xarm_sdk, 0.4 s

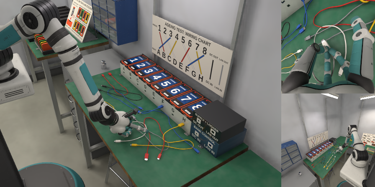R 506 -342 39, 61 19 -77, -74 -23 -64, 1, tips 0 -7 143, 89 -29 145, 7 6 144, -7 6 144, -89 -29 145. Base. Camera 89 -1151 861, 42 71 -57, 86 -52 -1
arm.set_servo_cartesian([505.5, -342.0, 38.6, -140.4, 0.1, -72.9])
arm.set_gripper_position(6)
arm.move_thumb(0.0, -6.8, 143.2)
arm.move_index(89.0, -29.1, 144.8)
arm.move_middle(7.0, 5.9, 144.5)
arm.move_ring(-7.4, 6.3, 144.4)
arm.move_little(-89.2, -29.1, 145.0)
base.move(0.0, 0.0, 0.0)

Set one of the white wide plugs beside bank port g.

arm.set_servo_cartesian([572.5, -352.3, 43.2, -140.6, -0.4, -79.6])
arm.set_gripper_position(0)
arm.move_thumb(0.0, -5.6, 142.5)
arm.move_index(89.1, -29.3, 144.7)
arm.move_middle(4.1, 5.4, 142.7)
arm.move_ring(-4.5, 6.0, 143.3)
arm.move_little(-89.6, -29.2, 145.4)
base.move(0.1, -0.1, 0.0)
